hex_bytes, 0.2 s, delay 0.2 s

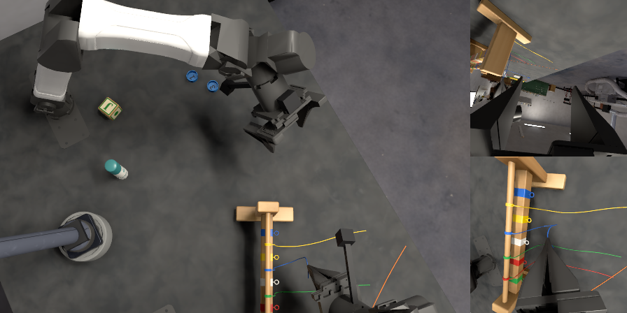R 135 858 -23, -34 90 27, 91 24 33, 0. L 91 850 228, 46 65 -60, 74 9 67, 75. Camera 985, 0 98 21, 100 0 0

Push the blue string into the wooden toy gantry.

80E78180A7FF8AC96FFFF70C7F79288B7730974000
